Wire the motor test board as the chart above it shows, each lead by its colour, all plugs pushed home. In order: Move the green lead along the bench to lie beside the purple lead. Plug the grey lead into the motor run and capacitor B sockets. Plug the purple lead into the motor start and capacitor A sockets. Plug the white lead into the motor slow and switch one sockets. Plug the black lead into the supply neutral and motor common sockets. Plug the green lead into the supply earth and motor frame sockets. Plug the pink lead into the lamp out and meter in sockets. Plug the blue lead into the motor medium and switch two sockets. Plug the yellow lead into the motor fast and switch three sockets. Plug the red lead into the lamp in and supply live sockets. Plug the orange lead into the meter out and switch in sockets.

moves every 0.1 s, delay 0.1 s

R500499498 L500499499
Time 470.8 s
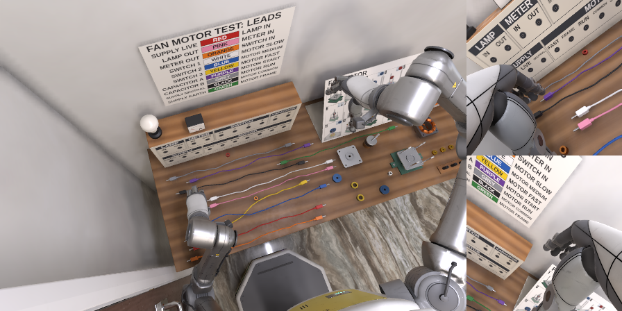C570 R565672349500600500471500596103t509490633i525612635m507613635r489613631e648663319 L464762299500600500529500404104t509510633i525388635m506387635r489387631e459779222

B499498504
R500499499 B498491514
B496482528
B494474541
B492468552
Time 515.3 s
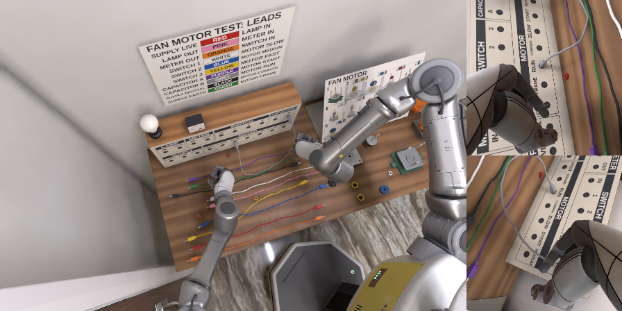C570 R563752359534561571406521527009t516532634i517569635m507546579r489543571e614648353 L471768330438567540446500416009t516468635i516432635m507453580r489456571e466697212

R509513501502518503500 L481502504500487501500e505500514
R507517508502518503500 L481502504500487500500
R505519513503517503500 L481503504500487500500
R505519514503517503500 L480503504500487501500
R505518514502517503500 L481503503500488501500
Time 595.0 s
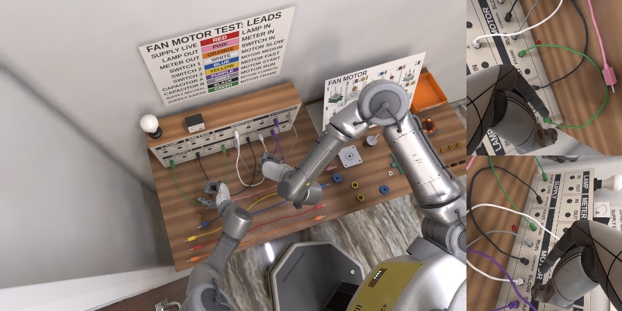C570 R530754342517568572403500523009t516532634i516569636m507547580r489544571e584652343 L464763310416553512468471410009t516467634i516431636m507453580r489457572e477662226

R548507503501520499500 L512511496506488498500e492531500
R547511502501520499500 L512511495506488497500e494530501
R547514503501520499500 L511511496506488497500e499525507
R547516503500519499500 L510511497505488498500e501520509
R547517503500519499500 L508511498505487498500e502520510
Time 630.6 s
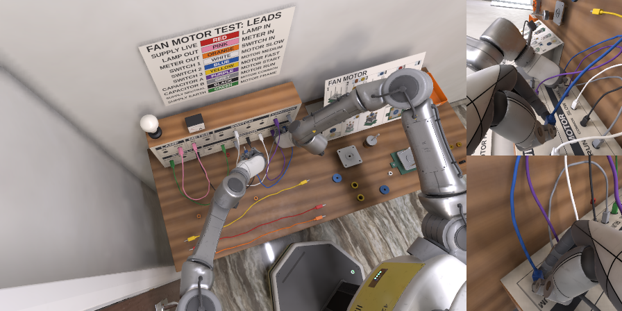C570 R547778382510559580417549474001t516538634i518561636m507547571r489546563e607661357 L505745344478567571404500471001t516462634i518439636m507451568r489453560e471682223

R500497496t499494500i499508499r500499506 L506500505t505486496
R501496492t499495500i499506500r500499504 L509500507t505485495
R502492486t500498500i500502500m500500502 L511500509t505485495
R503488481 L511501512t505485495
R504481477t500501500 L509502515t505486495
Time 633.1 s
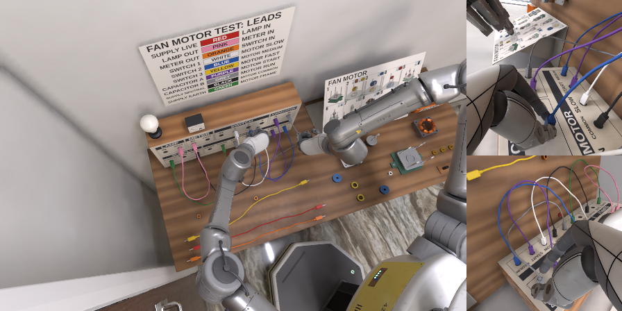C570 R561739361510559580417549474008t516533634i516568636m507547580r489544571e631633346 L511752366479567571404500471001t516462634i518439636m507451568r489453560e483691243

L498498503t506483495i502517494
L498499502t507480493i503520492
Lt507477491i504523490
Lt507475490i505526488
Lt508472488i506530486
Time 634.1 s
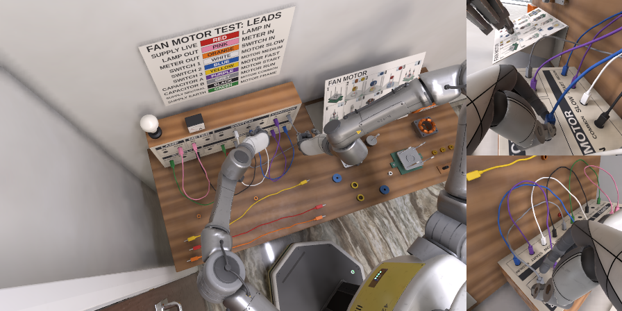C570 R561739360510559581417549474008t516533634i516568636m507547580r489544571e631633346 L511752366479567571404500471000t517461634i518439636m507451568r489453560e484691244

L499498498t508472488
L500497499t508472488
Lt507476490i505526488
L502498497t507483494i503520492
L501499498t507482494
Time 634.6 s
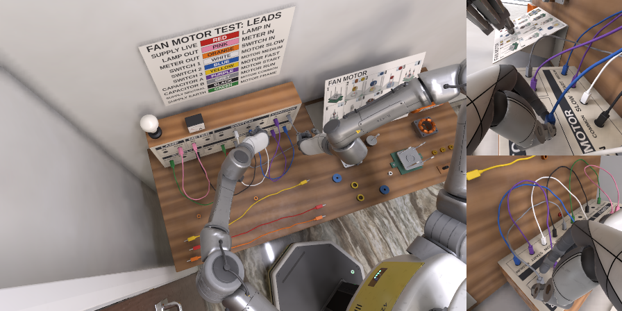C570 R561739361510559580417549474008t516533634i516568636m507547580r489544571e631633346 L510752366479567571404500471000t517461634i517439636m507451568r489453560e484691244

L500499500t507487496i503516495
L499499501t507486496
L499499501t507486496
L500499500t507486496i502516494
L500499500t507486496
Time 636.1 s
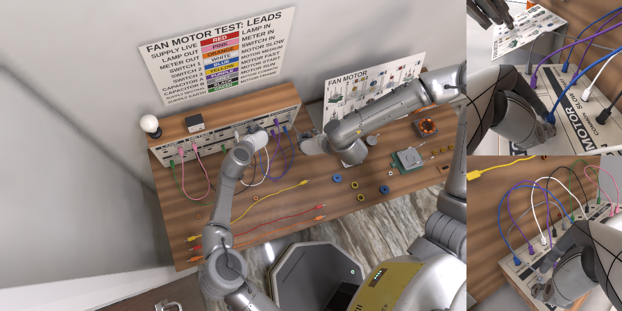C570 R561739360510559581417549474008t516533634i516568636m507547580r489544571e631633346 L510751368477567570405500470000t517461634i517439636m507451568r489453560e485691245

L499499501t508471488
L499499502t508471487
Lt508471487i506530485
L499499502t508471487
Lt508471487
Lt508471487
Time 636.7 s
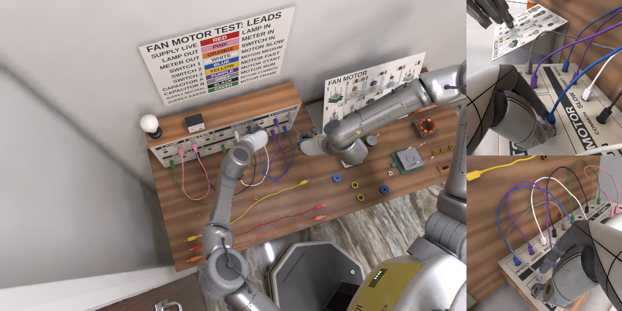C570 R561739360510558581417549474008t516533634i516568636m507547580r489544571e631633346 L510752369478567571405500470000t517461634i517439636m507451568r489453560e485691246

L499499501t508471487
Lt508471488
Lt508471488
Lt508471487
Lt508471487
Lt508471487
Lt508471488
Lt509471488
L499499500t509471487
Lt509471487
L499499501t509471487
L500499499t509471488
Lt509471488
L500499499t509471487
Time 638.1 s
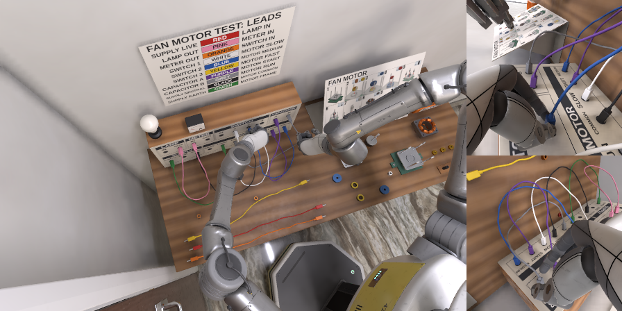C570 R561739360510559581417549474008t516533634i516568636m507547580r489544571e631633346 L510752369478567571405500470000t517462634i517439636m507451568r489453560e485691245

Lt509471487
Lt509471487
Lt509471488
L499499501t509471488i506530486
L498499504500501499500t509472488i506529486
L498498506t509472488
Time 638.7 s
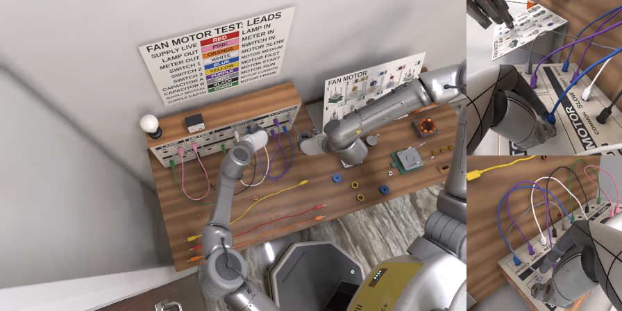C570 R561739360510559581417549474008t516533634i516568636m507547580r489544571e631633346 L510752369478567571404500470000t517462634i517439636m507451568r489453560e485691245

L497499507500500500500t509472488
L497499507t509472488
L497499507t509472488
L498499505t509472488
Lt503472489i506530486
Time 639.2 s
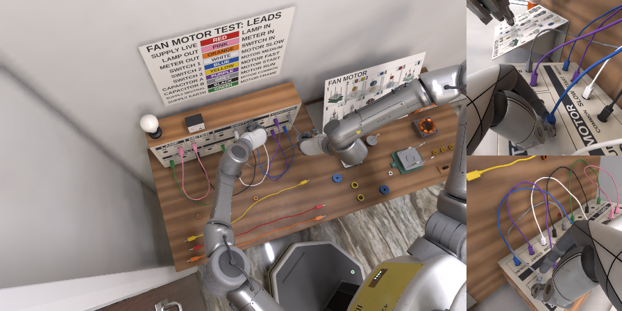C570 R561739360510558581417549474008t516533634i516568636m507547580r489544571e631633346 L509752370479568571404500471000t517462634i517439636m507451568r489453560e487692247

Lt503472489
Lt503472489
Lt503472488
Lt503472488e503509503
L499499504t503472488e503515502
Lt503472488e503519502
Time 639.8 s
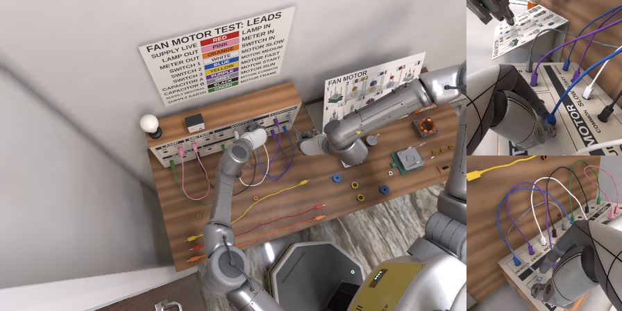C570 R561739360510558581417549474008t516533634i516568636m507547580r489544571e631633346 L509752370479568571404500471001t516463634i517440636m507451568r489453560e487693247

Lt503471488i505528486e503520501
Lt503471489i505529486e504521502
Lt503471489i505529486
Lt503471488e505512505
Lt503471488
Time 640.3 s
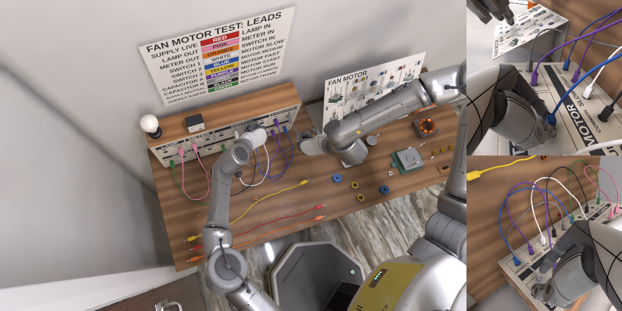C570 R561739360510558581417549474008t516533634i516568636m507547580r489544571e631632346 L509751370479568571404500471001t516463634i519440636m507451568r489453560e487700246

Lt504471488
Lt504471488
Lt504471488
R500500499500501500500 Lt502485495i502515494
R500501497500502501500 L499499502t500501500i500501500
R501502493501504502500 L499499501i500499500
R501503490501506502500 L500498500500500500500
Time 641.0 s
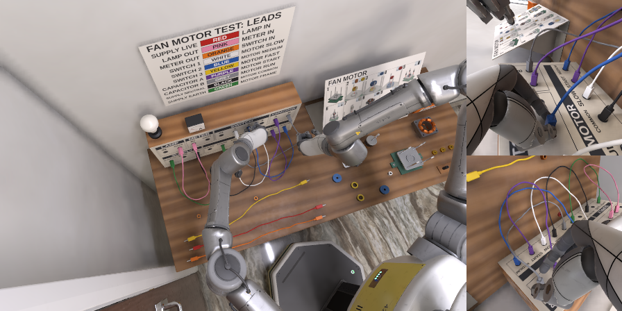C570 R561739360511559580416549476008t516533634i516568636m507547580r489544571e630633346 L509751370479568571404500471002t516464634i519440636m507451568r489453560e487702246

R501504485501509503500 L501497496t500500499i500500499
R501505481502511505500 L502495491t500501500i500499500
R501505479503513505500 L503493485500500500500t499504500i499495500m500500501
R501505478503513504500 L502490478500498500500t499506500i498491499m500500502r500502505
R501507478503513504500 L498491471500495500500t499503500m500501507
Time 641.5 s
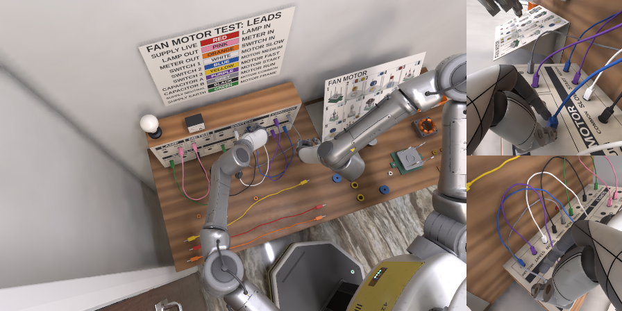C570 R562742353521557579410543493008t516533634i516568636m507547580r489544571e619635347 L509750368478568570404500471007t516466634i518436636m507451568r489453560e484699244

R501508480502513505500 L491494465500491500500t500499500i499497499m500501505r500501506
R501509482502513505500 L484497461500487500500m500501507r500501506
R501511484503513505500 L479500458500484500500i500502500m500500506r500501505
R501513486503514505500 L476503457499483500500t500499500m500500506r500501504
R501515488502514504500 L475504457499482500500m500500502r500501502
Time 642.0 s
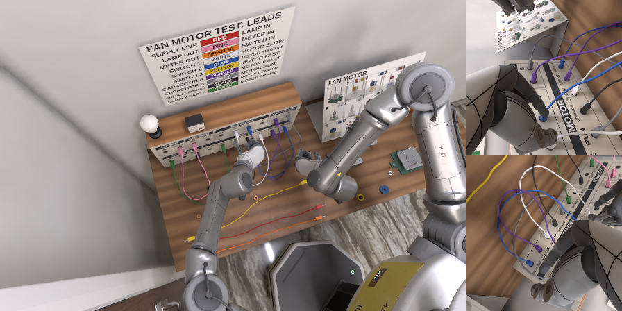C570 R562747342535557574408534518008t516533634i516568636m507547580r489544571e600641345 L502748349464567565412500452010t515468634i517430635m507453577r489456569e474681229

R501516489502513504500 L474504458500482500500m500500501
R501517489502513505500 L474503458500482500500m500500501
R500517489502513505500 L474504458499481500500
R501517490503513505500 L474504458499481501500
R501518490503513505500 L474506459499481501500e500487487
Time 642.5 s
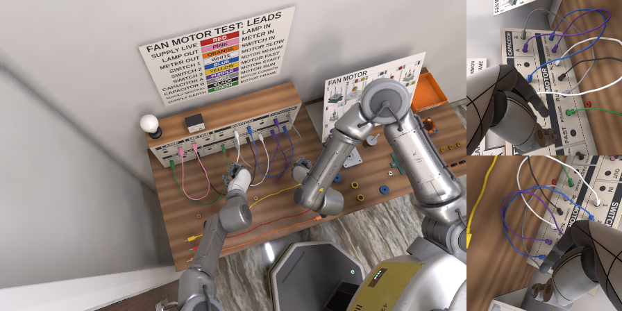C570 R563756336549558566413525542008t516533634i516568636m507547580r489544571e584654343 L486750326445567550434501425010t516468634i517431635m507453580r489457571e475659220

R501517490502513505500 L474510460499481501500e491505481
R501517491502513504500 L474514461499481501500e486516478
R501517491502513504500 L475517461499481501500e483526475
R501517491502513505500 L476519462499481501500e482533472
R501517492502513505500e486520494 L476520462500481501500e483538470
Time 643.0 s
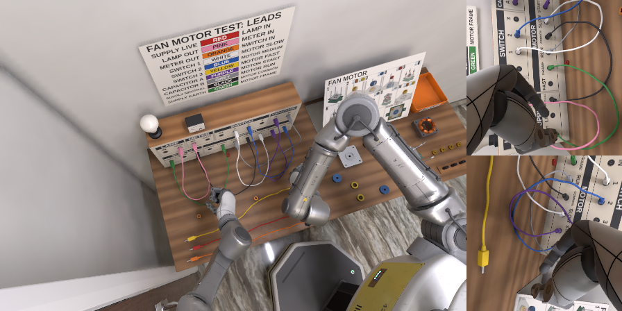C570 R563766331559560555425515564008t516533634i516568636m507547580r489544571e574668341 L470757303431568527464501407010t516468634i517431635m507453580r489457571e469661208

R501517495502513505500e485513489 L475520462500482501500e485539470
R501516497502513505500e487512491 L474520462500482501500e491531477
R501516498502513505500 L477521465500481501500e494522487
R501516500502513505500 L481523470499481501500e496523495
R501515502502511505500 L485526479499482501500e496532498
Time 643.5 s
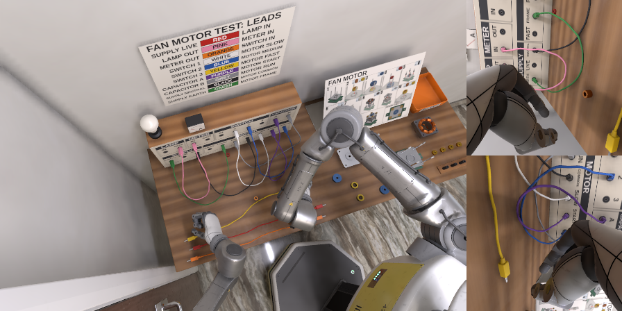C570 R563776328565564541442506582008t516533634i516568636m507547580r489544571e567677338 L455768282426568501499501400010t516468634i517431635m507453580r489457571e462678194

R501512502502509504500 L491528488500484501500e498535507
R501509501501508503500 L496526494500487501500
R501506500500505502500 L500519499500491501500
R502503500500503501500 L502511501500495501500
L502504501500498500500
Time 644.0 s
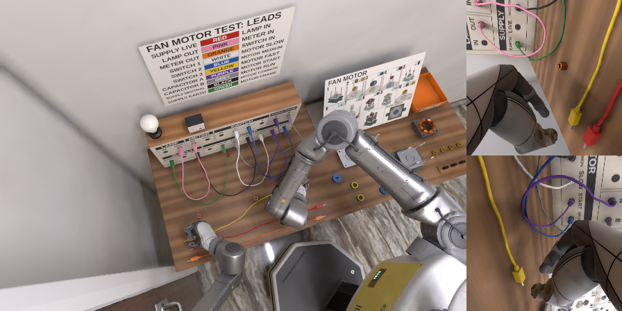C570 R563783328567567532457501590008t516533634i516568636m507547580r489544571e567684339 L450782274428567481526500403010t516468634i517431635m507453580r489457571e462692196

hold
hold
hold
hold
R501500501 L502499501
L502499502
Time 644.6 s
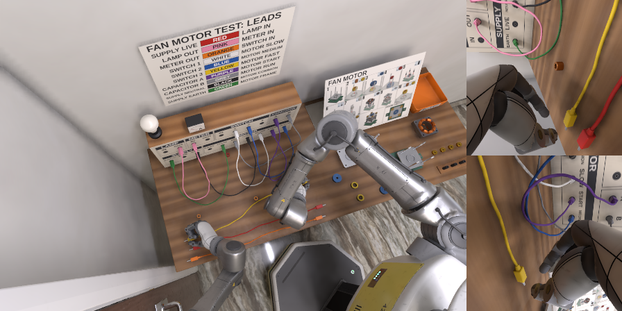C570 R563783328568567531458500591008t516533634i516568636m507547580r489544571e567684339 L450783274429567480527500404010t516468634i517431635m507453580r489457571e462694197

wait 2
R501499500
hold
R501500500 L502500500500499500500
R502503501500501501500 L503502499500498500500
R502506501501502501500 L503505499500497501500
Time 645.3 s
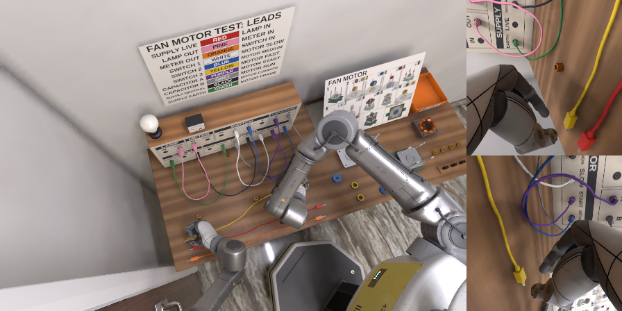C570 R563783328568567531458500591008t516533634i516568636m507547580r489544571e567684339 L450783275429567480528500404010t516468634i517431635m507453580r489457571e462694198

R501508500501503500500 L502508499499496501500
R501509500500502500500 L501509500499497500500
R501509500 L501509500
R501509500 L501508500
R502508500 L501507499e501505504
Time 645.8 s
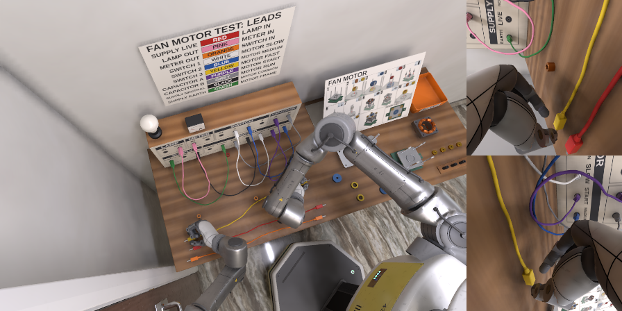C570 R563788329568567529461500592008t516533634i516568636m507547580r489544571e567688339 L451788274430567476532499405010t516468634i517431635m507453580r489457571e463698200

R501507499 L501506500e501504504
R501506499 L501505500e501505503
R501503500 L502503500e501504503
R501501500
L501499500
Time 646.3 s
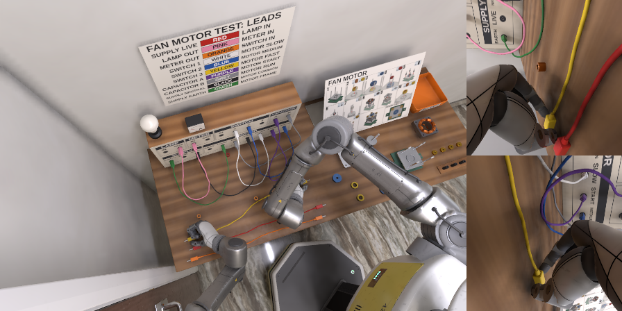C570 R563791328568567529461499592008t516533634i516568636m507547580r489544571e566691339 L451791274430567476532499405010t516468634i517431635m507453580r489457571e463700201

hold
hold
Rt501504500i501496500 Lt501497500i500502500
Rt501505500i501494500 Lt501495500i500504500
Rt501506500i501494500
Rt501506500i501492500 Lt501496500i500504500
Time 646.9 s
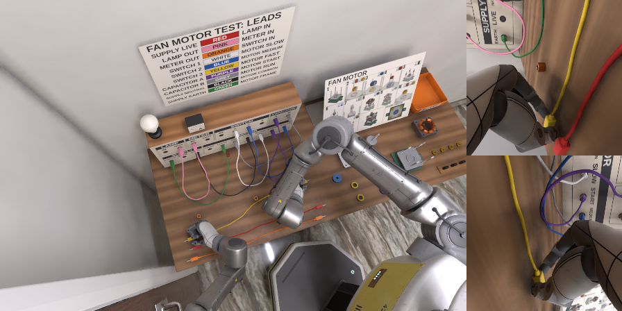C570 R563791328568567530461499592005t516535635i516567636m507547580r489544571e566691339 L451791274430567476532500405005t516464634i517434635m507453580r489457571e463700201

Rt501507499i501491499 Lt501496500i501504500
Rt501508499i501490499 Lt501496500i501504500
R502501500t501507498i502490497 Lt500493498i501507498m500500499r500500499
Rt502518493i504480492m500500498r500500498 Lt502484494i503516494m500500497r500500497
R502500500t504529488i506471486m500500496r500500497 L501497500t503475489i505525488m500500496
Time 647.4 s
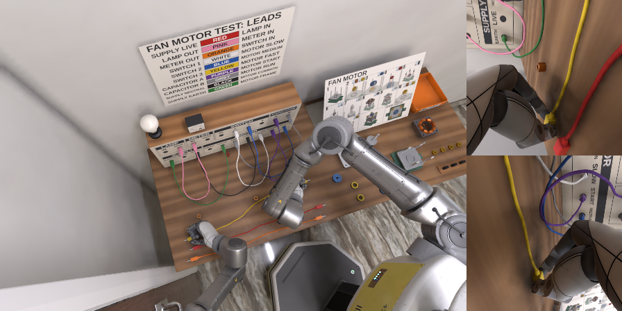C570 R563791328568567530461499592001t516537635i517562637m507547580r489544571e566691338 L451791274430567476532500405001t517461635i517436636m507453580r489457571e463700201

R502499499499499500500t504532486i507467484r500500497 L502493500t502482493i503518493r500500497
R502497499499497499500t503530487i506467484m500500497r500500497 L502486500t501489496i502511496m500500497r500500497
R501493499500495499500t502524491i505474489m500500497r500500497 L503477501t501489496m500500497r500500497
R501490499500493499500t501516495i503482494m500500497r500500497 L504471502499503501500t501488496m500500497r500500497e499478498
R501487498499491498500t501515495i503483494m500500497r500500497 L505467503498507502500t501488496m500500497r500499497e499473497
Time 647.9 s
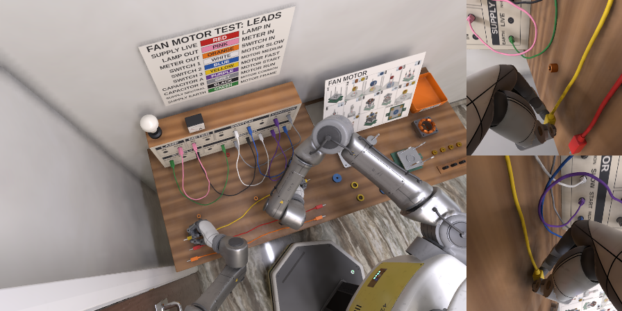C570 R563789328567566533456500590000t517539635i517562636m507547574r489544566e566690338 L451784275429567476532499405000t517461634i517437635m507453574r489457566e463697200

R501485498499490498500t501515495m500500497r500501497 L507466505496510502500t501488496m500500497r500499497e500473496
R500484499499489498500t501516495m500500497r500501497 L508466507495514502500t501488496m500500497r500499497e501472494
R500482499499489497500t502516495m500500497r500501497 L508466509495516502500t501488496m500500497r500499498e501469491
R499481499499489497500t502516495m500500497r500501498 L508465509494517503500t501485495i502514495m500500497
R499480499499489497500t502516495m500501498 L508467509494517503500t502482493i503517493m500499498r500498499
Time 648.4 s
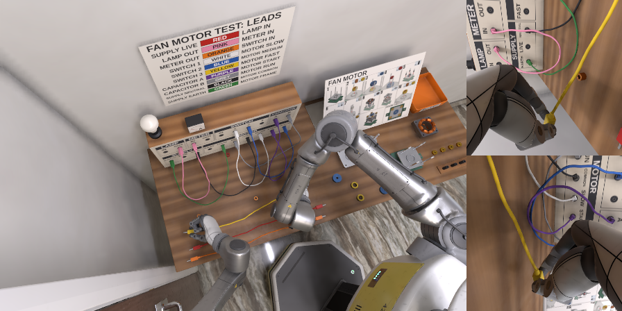C570 R563781328562564545439505579000t516538635i517562637m507547570r489545561e565681337 L455766279422562489508493401000t517461634i517437635m507452570r489455561e462681196

R499479500499488497500t502516495m500501498r500502499 L507469512494517502500t502479492i504520492m500499498
R498478501499488497500t502516495 L507473516494517502500t502477491i504522490e505474497
R497477501499489498500t502516495 L506477522494517503500t503475489i504525488e506477505
R497476501498489498500t502516495 L505481527495517503500t503473488i504526487e506481509
R498476501498489497500t502516495 L505485529495517502500t503473488
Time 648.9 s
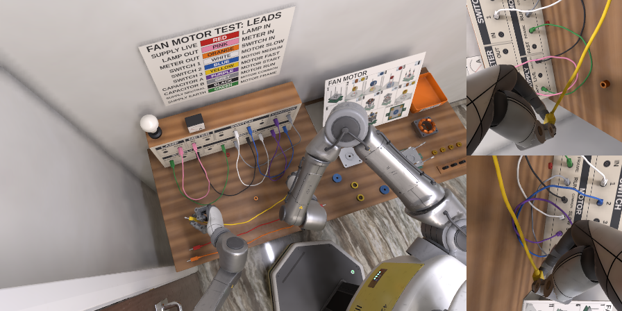C570 R560769329554562556423510563001t516538635i517562637m507549568r489547560e567668336 L458751289418557509476481405000t517460634i517438635m507451567r489453560e465666194

R498476501499489497500t502518494i503482493 L505486531494517502500t503474489i505526488
R497477502499488498500t502516495i503483494 L505485531494518502500t503474489
R496478503499488498500t502516495 L505486531495518502500t503474489
R495479504499489497500t502518494i503482493 L505486531495517503500t503474489
R493480506499489497500t502518494 L505487531495517503500t503474489
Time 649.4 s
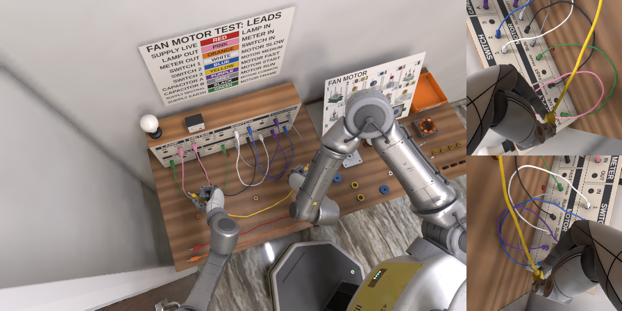C570 R558756331543561566412515544001t516538635i518562637m507549567r489547560e574653335 L460744307422555529448469420000t517460634i517438635m507451567r489453560e469657202

R492482509499489498500t502517494 L507490531495517502500t503474489
R491484511499488498500t503521493i503479492 L510494530494518502500t503474489
R490485512498488497500t503524491i503476490 L513499528494518503500t503474489
R489486513498489497500t504526490i503473488 L516503528495517503500t503474489
R488486514499489498500t504528488i502470485 L518506527494517502500t503474489
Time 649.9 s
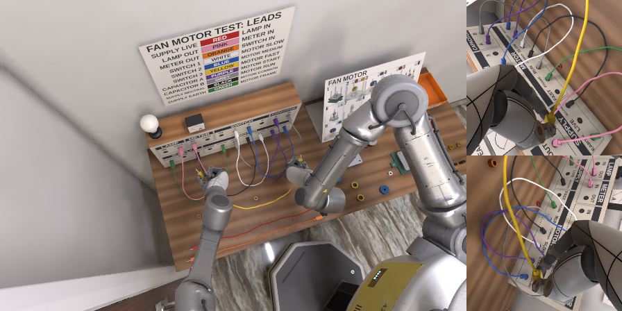C570 R551747337532561573405522523000t517539635i521561637m507548567r489547560e586641337 L466741324432555548428458445000t517460634i517438635m507451567r489453560e476651215

R487487514499488498500t505531486i504468483 L518508526494517502500t503474489
R488489513498488498500t505531486i506468484 L516511525495515502500t503474489
R487490512499488498500t505531487i506469485 L512518523496512502500t503474489
R486493510499489498500t505531487 L507526520498509502500t503474489
R484497509498489498500t505531487 L502534517499505501500t503474489
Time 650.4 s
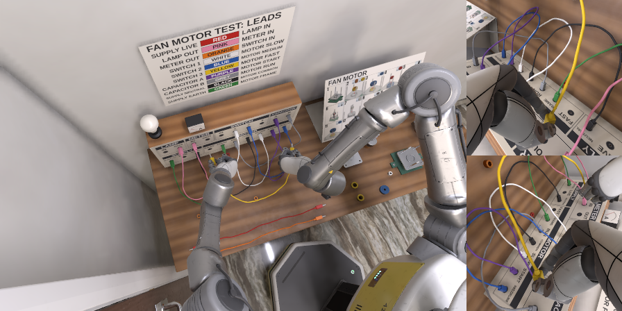C570 R544742345518561577404526501000t517539635i517561636m507548567r489547560e599634340 L475749339444558560418451471000t517460634i517438635m507451567r489453560e483654231

R482501508499488498500t505531486 L498540514t503474489
R482504507499488498500t505531486 L497541513t503474489
R483506506498489498500t505531486 L496540512t503474489
R485506505499490498500t505531486 L496534511t503474489
R488505503499492498500t505531486 L496526511t503474489
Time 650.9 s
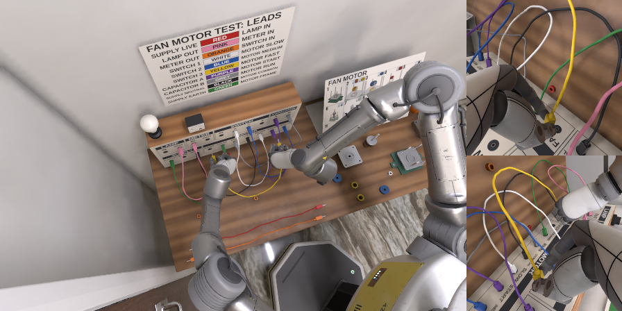C570 R533744350505563578407531481000t517539635i517561636m507548567r489547560e602635342 L473771348446558561417450474000t517460634i517438635m507451567r489453560e483674241

R491503501499494499500t505530486i506468484 L497518509t503474489
R494502501499496500500t504524491i504474489 L498510507t503474489
R497501500500498500500t503516495i503482494 L498503504t502476490i504524489
R499500499500499500500t503515495i502483494 Lt501484494i503516493r500500499
R500499499 L500499499t501490497i501511496
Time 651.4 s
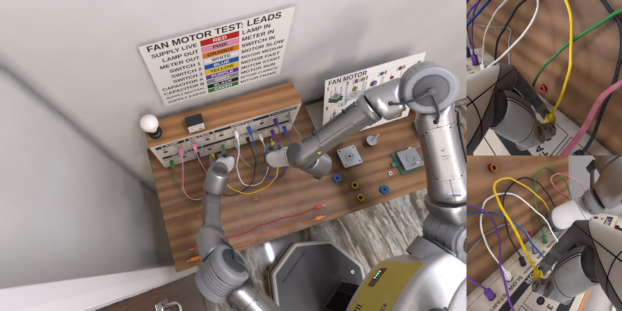C570 R529746351499563577409532473000t517538635i519562637m507548567r489547560e601636342 L472778353446558561417450474000t517460634i520437635m507451567r489453560e486685246

Lt501489497
Lt501489497
L500499498500501500500t501488496
R501499498
R500499497
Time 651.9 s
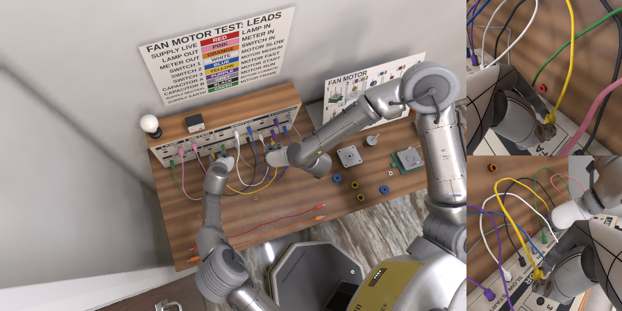C570 R529746351499564577409532472001t516538635i517562637m507548567r489547560e601636342 L472778353446558561417450474001t517461634i518437635m507451567r489453560e486685246

hold
hold
hold
L500499500
L499500501
L499500502
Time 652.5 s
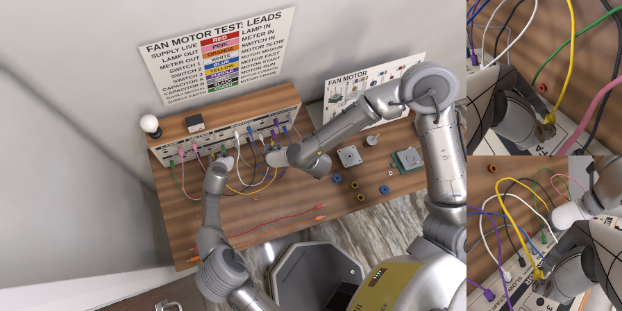C570 R529746351499564577409532472001t516538635i517562637m507548567r489547560e601636342 L472778353446558561417450474001t517461634i518437635m507451567r489453560e486685246

L499499503
L499499503
L499499503
hold
hold
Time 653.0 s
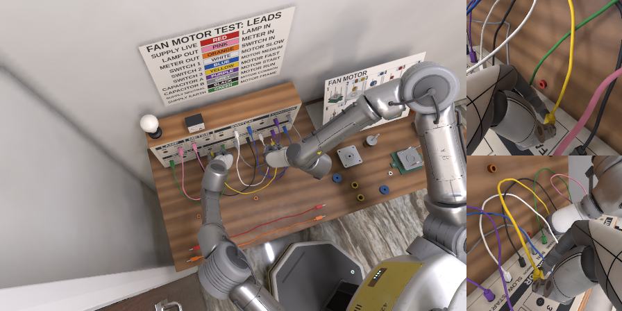C570 R529746351499564577409532472001t516538635i517562637m507548567r489547560e601636342 L471778355446558561417450474000t517461634i518437635m507451567r489453560e487687248

hold
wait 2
L500499498
L500499497
hold
hold
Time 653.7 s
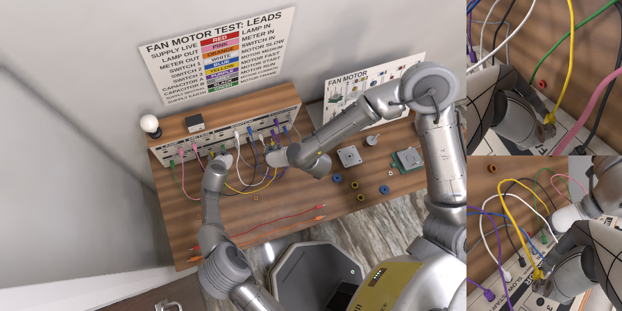C570 R529746351499564577409532472001t516538635i517562637m507548567r489547560e601636342 L471778355446558561417450474001t517461634i518437635m507451567r489453560e487687247

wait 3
L499499502
L498499505
L498499507
L498499507t503487496i502514495r500500501
L498499506t503484494i502517493
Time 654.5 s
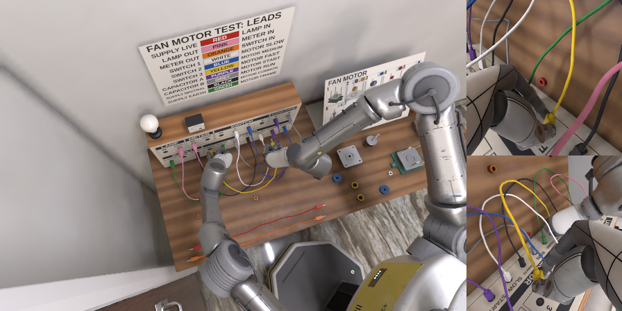C570 R529746351499564577409532472001t516538635i517562637m507548567r489547560e601636342 L470778357446558561417450474000t517461634i518437635m507451567r489453560e489688249

L497499506t503481493i502519492
Lt504478491i504521491
Lt504476490i505523490
R501499499 Lt504475490i504525489
Lt504476490
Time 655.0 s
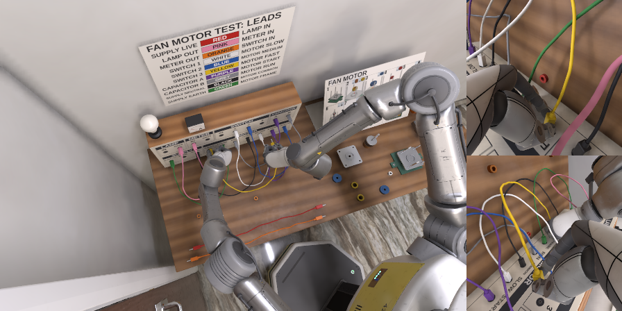C570 R529746351499564577409532472001t516538635i517562637m507548567r489547560e601636342 L470778359446558561417450474000t517460633i519437635m507451567r489453560e490689251

Lt503477491i504522491
Lt502490497i502510497
L500499500t500501500i499500500
R499500501 L500499499i500499500
R498500503 L500499498
R498500506 L502498495t500501500i500500499
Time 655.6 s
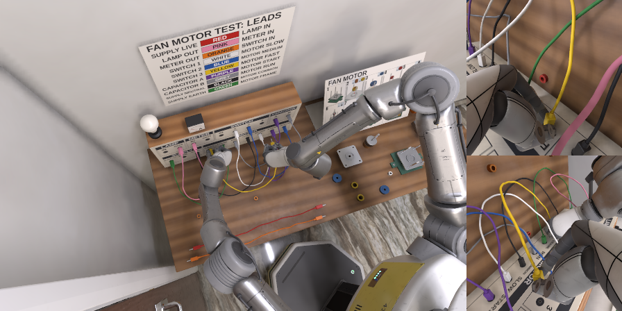C570 R529746351499564577409532472001t516538635i517562637m507548567r489547560e601636342 L470778359446558561417450474003t517462634i517435635m507451567r489453560e490689250

R497501508 L505495491t500502500i500499500
R496502510501499500500 L507491486i500498500
R495503512 L509486482
R494504515 L511479477
R493505516 L511470473t500502500m500500502r500502504
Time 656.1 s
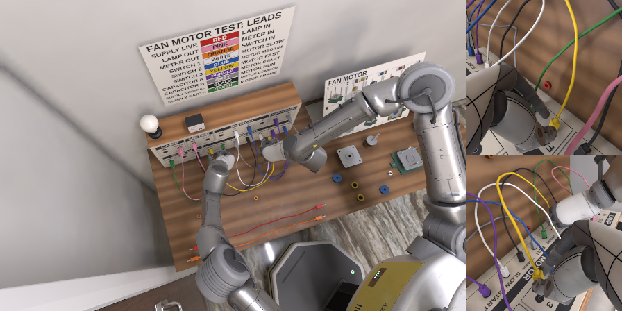C570 R526747358499563578410532472001t516538635i517562637m507548567r489547560e601638343 L473774352446558561417450474006t516464634i517433635m507451567r489453560e486682246

R494506516 L508463471t499503500i499499500m500501508r500503507
R495505514t504516495 L506458471m500501506r500503507
R497504511t504515495 L505458473m499501508r500501506
R498503508t504515495 L504461477m499500506r500500504
R498502506t504515495 L502469484
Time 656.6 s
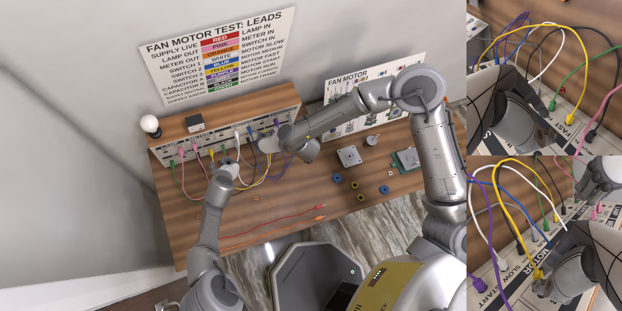C570 R524751366499563578410533472001t516538635i517562637m507548567r489547560e600641345 L476753338446557562417450474008t516467634i516432635m507453576r489457569e481661233

R499502504 L501478490
L501488495m500500501
Lm500500501
hold
hold
R499499501
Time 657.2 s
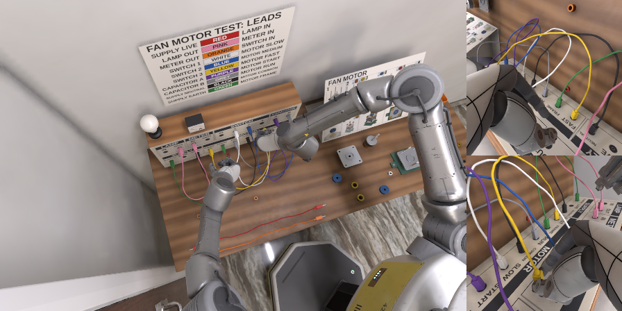C570 R523752368498563578410532472001t516538635i517562637m507548567r489547560e599643346 L477745334446558561417450474008t516467634i516432635m507453580r489456571e483651228

R498499503
R498499503
R498499503
R499499504
R500499504
